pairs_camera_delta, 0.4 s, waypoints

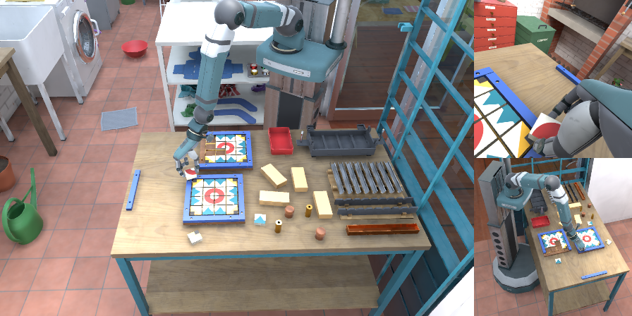R -186 55 1376, 19 86 47, -94 30 -16, 23, tips 15 18 125, 15 69 126, 7 45 64. Base. Camera 1067, 0 -72 -70

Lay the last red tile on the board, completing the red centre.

position x=+84 y=-85 z=+87 rotation rx=-2.6 ry=+13.7 rz=+4.6 grip=-16 thumb thumb_x=+0 thumb_y=+9 thumb_z=-1 index index_x=+1 index_y=-8 index_z=-2 middle middle_x=+0 middle_y=+0 middle_z=+0 | base forward=+0 left=+0 turn_left=+0.0
